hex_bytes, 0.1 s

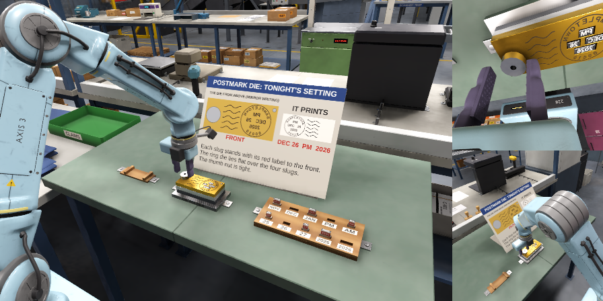R -131 467 691, 0 100 -1, 83 0 -56, 38. Base. Camera 542, -3 51 86, 100 6 0

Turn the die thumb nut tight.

7DC800700800800800799800800800
